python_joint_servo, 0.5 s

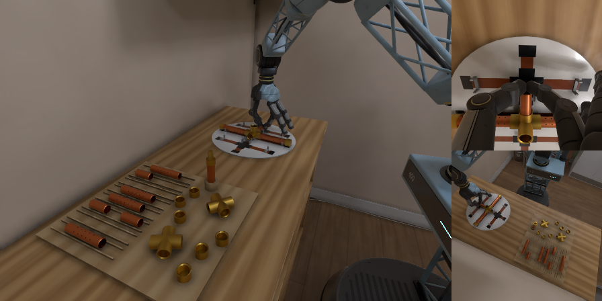R joints 0 45 -49 98 40 57 132, 632 -380 35, -1 0 -100, -96 28 1, 0, tips 0 -12 176, 30 114 166, 0 7 178, -30 110 168. Torso joints 326. Base. Camera 498 631 437, 25 -85 -47, -96 -29 1
arm.servo_j([-0.002, 0.784, -0.857, 1.708, 0.693, 0.988, 2.312])
arm.gripper.move(0.000)
arm.move_thumb(0.000, -0.012, 0.176)
arm.move_index(0.030, 0.114, 0.166)
arm.move_middle(0.000, 0.007, 0.178)
arm.move_ring(-0.030, 0.110, 0.168)
torso.move(0.326)
base.move(0.000, 0.000, 0.000)

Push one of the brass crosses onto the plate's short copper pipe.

arm.servo_j([-0.016, 0.781, -0.858, 1.713, 0.692, 0.987, 2.323])
arm.gripper.move(0.001)
arm.move_thumb(0.000, -0.002, 0.172)
arm.move_index(0.030, 0.108, 0.170)
arm.move_middle(0.000, -0.008, 0.171)
arm.move_ring(-0.030, 0.097, 0.175)
